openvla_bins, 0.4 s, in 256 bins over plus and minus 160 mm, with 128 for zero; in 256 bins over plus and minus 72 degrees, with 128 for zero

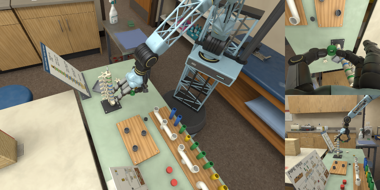R -62 -14 845, -28 57 77, -88 17 -45, 23, tips 0 -27 158, 30 100 173, 0 20 161, -30 100 173. Base. Camera 934, 8 -62 -78

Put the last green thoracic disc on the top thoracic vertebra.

85 63 97 128 125 125 15 128 128 128 128 128 128 128 128 128 128 128 128 128 128 128
